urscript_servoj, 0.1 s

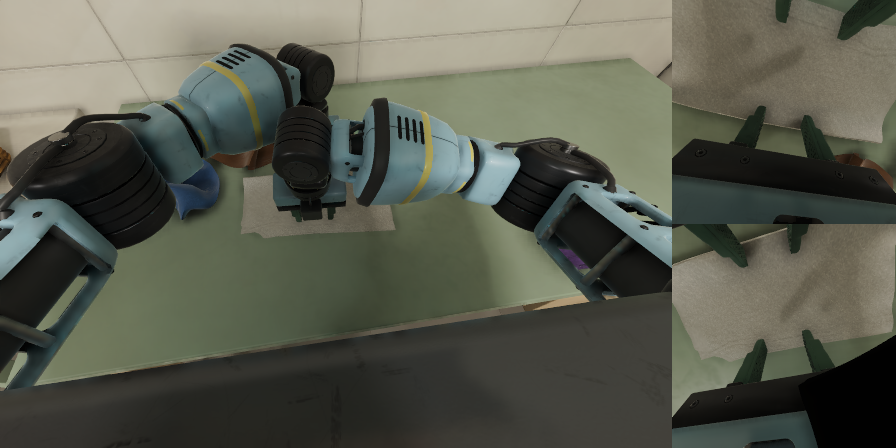R joints 96 14 -79 99 59 -98 83, 488 -10 840, 19 -2 -98, -5 -100 1, 50. L joints 109 -6 -88 43 84 -88 -134, 599 -21 834, -7 0 -100, 5 100 0, 50. Torso joints 392. Base. Head -8 58. Camera 188 -10 1280, 52 -7 -85, -14 -99 0
servoj([1.6832, 0.2426, -1.3706, 1.7272, 1.0329, -1.7138, 1.4454]) # right
rq_move(138) # right
servoj([1.8967, -0.0977, -1.5328, 0.7520, 1.4747, -1.5365, -2.3465]) # left
rq_move(138) # left
set_torso([0.392])
set_base([0.000, 0.000, 0.0000])
set_head([-0.1404, 1.0138])

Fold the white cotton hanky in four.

servoj([1.6585, 0.2467, -1.3808, 1.7283, 1.0071, -1.6911, 1.4556]) # right
servoj([1.8747, -0.0876, -1.5395, 0.7736, 1.4563, -1.5119, -2.3343]) # left
set_head([-0.1386, 1.0124])
